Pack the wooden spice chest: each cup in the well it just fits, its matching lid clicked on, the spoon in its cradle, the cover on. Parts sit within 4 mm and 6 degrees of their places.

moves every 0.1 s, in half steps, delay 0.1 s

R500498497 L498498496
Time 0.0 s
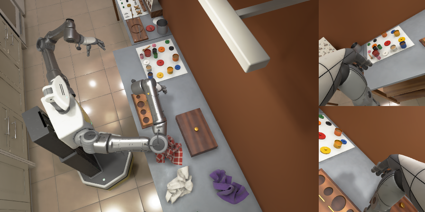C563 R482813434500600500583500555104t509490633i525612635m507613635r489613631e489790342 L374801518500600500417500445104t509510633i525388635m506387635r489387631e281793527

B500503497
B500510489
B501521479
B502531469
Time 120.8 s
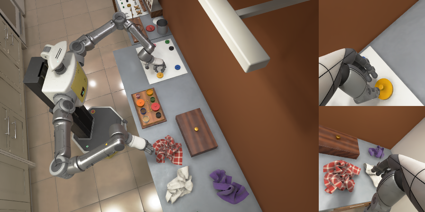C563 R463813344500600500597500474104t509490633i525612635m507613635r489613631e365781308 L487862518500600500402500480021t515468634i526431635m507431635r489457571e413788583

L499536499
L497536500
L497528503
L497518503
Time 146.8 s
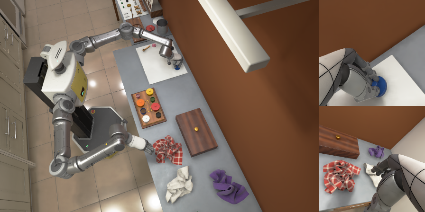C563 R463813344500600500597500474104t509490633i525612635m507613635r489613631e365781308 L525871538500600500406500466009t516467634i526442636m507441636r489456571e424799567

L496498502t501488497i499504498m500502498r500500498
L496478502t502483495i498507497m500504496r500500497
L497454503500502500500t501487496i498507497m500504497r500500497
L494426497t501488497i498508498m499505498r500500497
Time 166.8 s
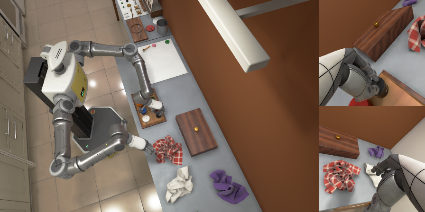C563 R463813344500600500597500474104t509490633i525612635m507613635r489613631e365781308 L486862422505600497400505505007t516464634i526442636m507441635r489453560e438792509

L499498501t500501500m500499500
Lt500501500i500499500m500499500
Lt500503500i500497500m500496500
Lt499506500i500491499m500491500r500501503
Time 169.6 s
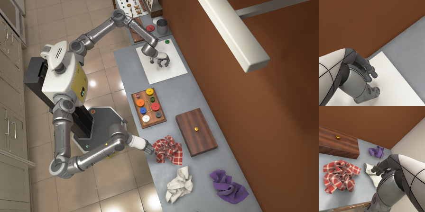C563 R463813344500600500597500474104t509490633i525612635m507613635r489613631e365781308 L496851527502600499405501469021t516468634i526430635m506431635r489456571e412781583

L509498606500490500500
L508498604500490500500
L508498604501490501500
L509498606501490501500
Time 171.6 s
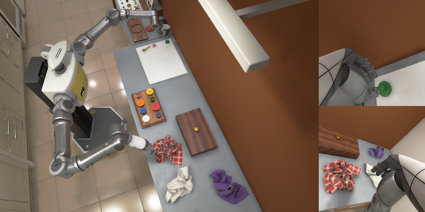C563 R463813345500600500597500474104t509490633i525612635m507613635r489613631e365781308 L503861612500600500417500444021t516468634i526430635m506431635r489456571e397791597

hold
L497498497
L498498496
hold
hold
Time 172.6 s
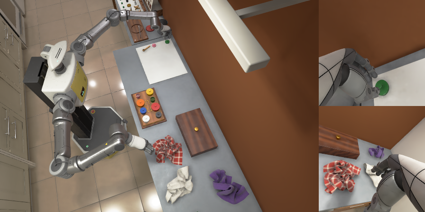C563 R463813345500600500597500474104t509490633i525612635m507613635r489613631e365781308 L503865611500600500417499444021t516468634i526430635m506431635r489456571e397793596

L497528500
L497520500
L499508499
hold
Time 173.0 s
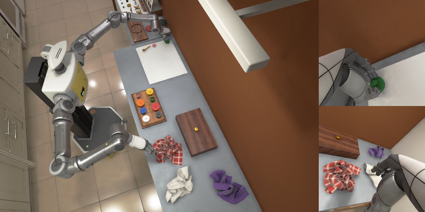C563 R463813345500600500597500474104t509490633i525612635m507613635r489613631e365781308 L503871611500600500417500444021t516468634i526431635m506431635r489456571e398796596

hold
hold
L497500500500498500500t500498500i500503500m501503500
Lt500497500i500505500m501504500
Lm500504500
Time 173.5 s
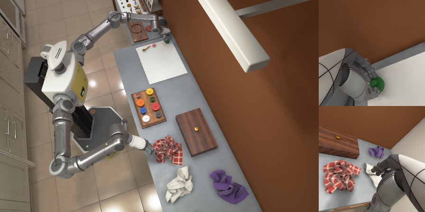C563 R463813345500600500597500474104t509490633i525612635m507613635r489613631e365781308 L504871611500600500418500443020t516468634i525431635m506432635r489456571e398796595

Lt500497500i500505500m500505500
Lt500497500i500505500m500505500
Lt500497500i500505500
Lt500501500i500506499m500505500
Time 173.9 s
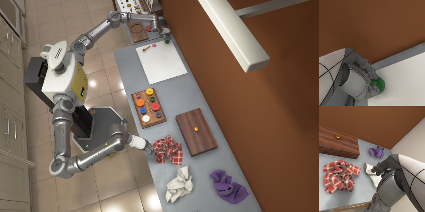C563 R463813344500600500597500474104t509490633i525612635m507613635r489613631e365781308 L504871611500600500418500443012t516465634i526436636m507438635r489456571e398796595

Li500507499m500505500
L499502499i500506500m499500500
L499498499t500496499i499501499m500501499
L496476499t501489498i499500499m500502499r500500498
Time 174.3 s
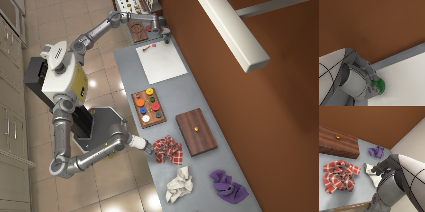C563 R463813344500600500597500474104t509490633i525612635m507613635r489613631e365781308 L504871611500600500418500443008t516466634i526442636m507442636r489456571e399796595

L496450499t502484495i498503497m500506497r500500497
L497420492500502500500t501486496i499505498r500500497
L493408478t501489497i499507498m499507497r500500497
L486428444497506500500t501489497m499507497r500500497e490458505
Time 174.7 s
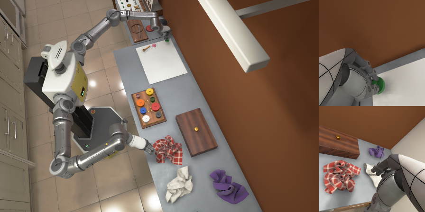C563 R464813345500600500597500474104t509490633i525612635m507613635r489613631e365781308 L504862611500600500418500443006t516462634i525440635m507441635r489456569e397791597

L480458415496512499500t501488496i498507497r500500497e486468506
L478480399496514499500t501487496r500500497e492478503
L477494395496514502500t501487496r500499497
L475498394494514500500t501488496r500499497
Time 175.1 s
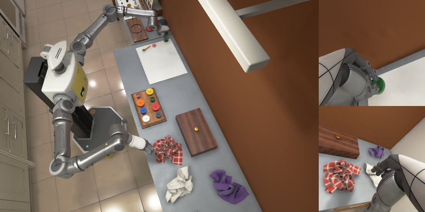C563 R463813344500600500597500474104t509490633i525612635m507613635r489613631e365781308 L500851594501600498414500450005t516463634i525440635m506442635r489456565e393783598

L476498392494512500500t501488496r500499497
L476498392494512500500t500488496i499507498
L476498392494514500500t500488496r500499498
L475500394494514500500t500488496
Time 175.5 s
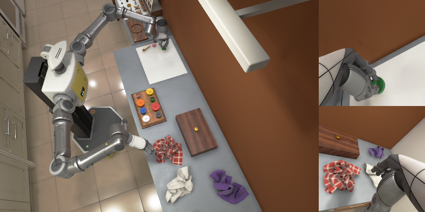C563 R463813345500600500597500474104t509490633i525612635m507613635r489613631e365781308 L496851571501600495409499458005t516463634i525440635m506442635r489455562e394781598

L477500395494514500500t500488496r500498499
L477498395494514500500t500488496
L475498394494512500500t500488496
L477498395496512499500t500488496e536500473
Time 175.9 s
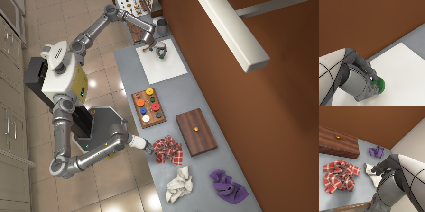C563 R463813344500600500597500474104t509490633i525612635m507613635r489613631e365781308 L491851547501600492405498468005t516463634i526441635m506442635r489453560e398782595

L475498396496514499500t500488496e540502468
L475498396494514500500t500488496e539502466
L477500395494512500500t500488497e542506463
L477498395496512499500t500488497
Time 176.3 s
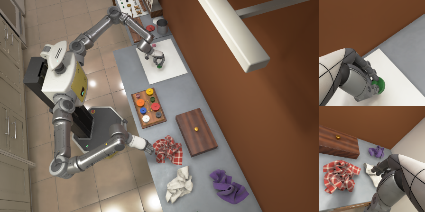C563 R463813344500600500597500474104t509490633i525612635m507613635r489613631e365781308 L486851524501599488403498477005t516463634i526441635m506442635r489453560e405781589

L475498396496514499500t500488496
L475500396494514500500t500488496
L478498396494514500500t500488496
L478498396496512499500t500488496
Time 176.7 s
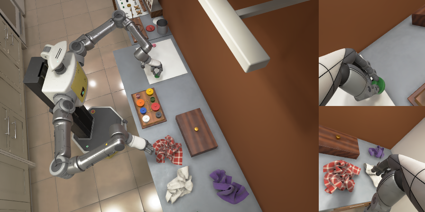C563 R463813344500600500597500474104t509490633i525612635m507613635r489613631e365781308 L482851500500599485401498487005t516463634i526441635m506442635r489453560e415783580

L475498396496512499500t500488496
L475498396494514497500t500488496
L475500399494514497500t499488496
L477506403496512499500t499488496
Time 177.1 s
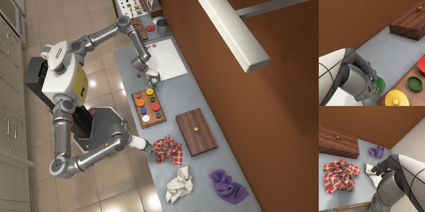C563 R463813344500600500597500474104t509490633i525612635m507613635r489613631e365781308 L477851476499598482400499497005t516463634i526441635m506442635r489453560e424786567

L480512415496512499500t499488496
L486524444496508499500t499488496
L492532474t499488496
L495522493t499488496
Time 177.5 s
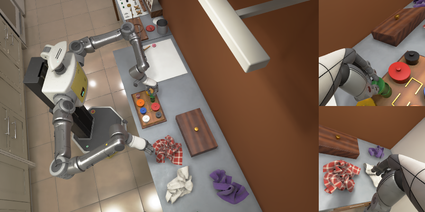C563 R463813344500600500597500474104t509490633i525612635m507613635r489613631e365781308 L474854458498598480400499505005t516463634i526441635m506442635r489453560e431789555

Lt499488496
Lt499488496
Lt499488496
Lt499488496
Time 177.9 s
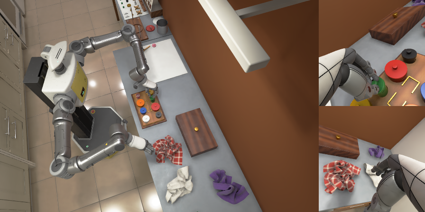C563 R463813344500600500597500474104t509490633i525612635m507613635r489613631e365781308 L473857457499598479400500505005t516463634i526441635m506442635r489453560e431791554

Lt499488496
L499498504t499488496
L497498506t499488496
Lt499488496
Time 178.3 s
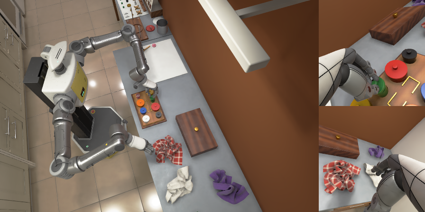C563 R463813344500600500597500474104t509490633i525612635m507613635r489613631e365781308 L473857457499598479400500505005t516463634i526441635m506442635r489453560e431791554

Lt499488496
Lt499488496
Lt499488496
L499502501503500500500t499488496
L501508501507500495500t498488496
L500512500507498495500t498488496
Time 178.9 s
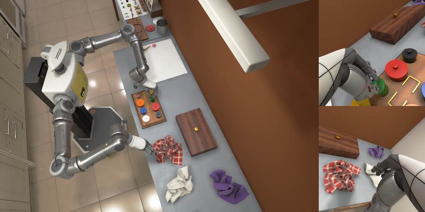C563 R463813344500600500597500474104t509490633i525612635m507613635r489613631e365781308 L473858457498598480400499505005t516463634i526441635m506442635r489453560e431791554

L499508499t498488496
L497504500t498488496
L497504500t498488496
L497504497504500498500t498488496
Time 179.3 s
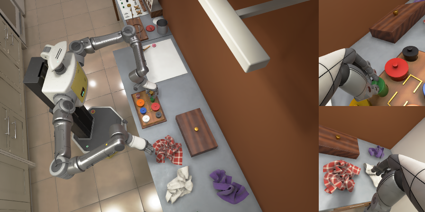C563 R463813344500600500597500474104t509490633i525612635m507613635r489613631e365781308 L474860457500599483400501504005t516463634i526441635m506442635r489453560e432792551

L497502494511500499500t498488496
L497500492520500499500t498488496
L498500490527500497500t498488496
L497502492525500499500t498488496
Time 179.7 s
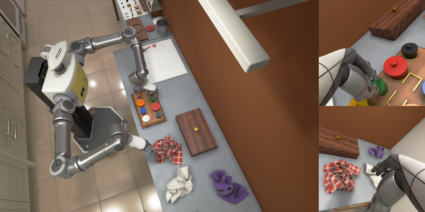C563 R463813344500600500597500474104t509490633i525612635m507613635r489613631e365781308 L474861456501600491400501504005t516463634i526441635m506442635r489453560e434791546

L497502497516500501500t498488496
L499504501506500500500t498488496
L499508504t498488496
L499514504t498488497m500506497
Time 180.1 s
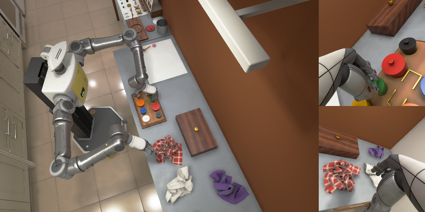C563 R463813344500600500597500474104t509490633i525612635m507613635r489613631e365781308 L474861455501600504400501504005t516463634i526441635m506442635r489453560e436788539

L499518504t498488497
L497518503t498488497
Lt501487496
L499514504t501487496
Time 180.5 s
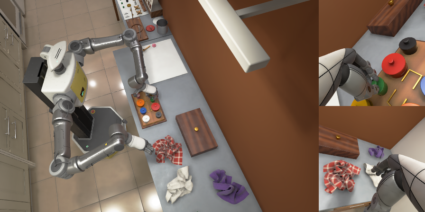C563 R463813344500600500597500474104t509490633i525612635m507613635r489613631e365781308 L474862455502600503400501504005t516463634i526441635m507442635r489453560e436789539

L497504503t501487496
L497500503t501487496
L497498503t501487496
Lt501487496
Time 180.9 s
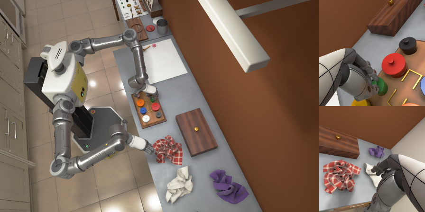C563 R464813344500600500597500474104t509490633i525612635m507613635r489613631e365781308 L474862455501600504400501504005t516463634i526441635m507442635r489453560e436788539

Lt501487496
Lt501487496
Lt500493498i499503499m500503499
Lt500501500i500501500m500501500
L497500503500498500500i500499500m500499500
hold
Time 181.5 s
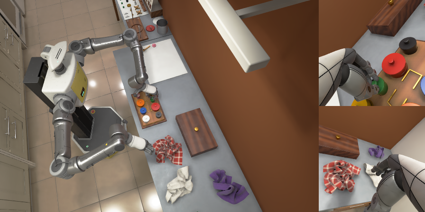C563 R463813344500600500597500474104t509490633i525612635m507613635r489613631e365781308 L474862455501600504400501504006t516463634i526440636m507442635r489453560e436788539

L499500501t500501500i500498500m500499500
Lm500499500
Lt499505500i500494500m500494500
Lt499507500i500490500m500488500r500502505
L497486503t499508500i500489500
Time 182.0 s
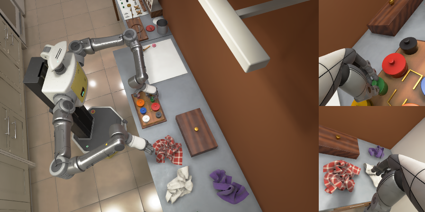C563 R463813344500600500597500474104t509490633i525612635m507613635r489613631e365781308 L474862455501600504400501503011t516465634i526438635m507439635r489453560e436788539

L497464503500502500500t499504500i499491500m500495500r500501506
L498452523500500500500t500499500i499498500r500501506
L497454560500496500500t501497500i500502500m500502500r500501505
L499468588500492500500t501496500i500504500m500501500r500502504
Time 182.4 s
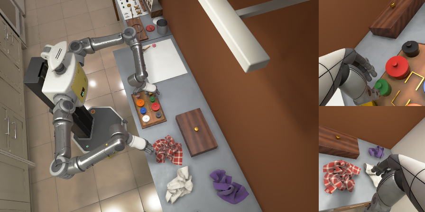C563 R463813344500600500597500474104t509490633i525612635m507613635r489613631e365781308 L474856457501600504400501504027t515472634i525427635m507430635r489455567e435784541

L501486603499490499500r500501502
L500496608499490501500
L498498606499490501500
L498500606500488500500
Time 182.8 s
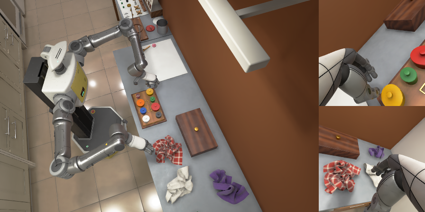C563 R463813344500600500597500474104t509490633i525612635m507613635r489613631e365781308 L474852478501600503400501497021t516468634i525431635m507431635r489457571e428781559

L498498606500488500500
L498498606501488501500
L500498608500490500500
L500500608499490501500
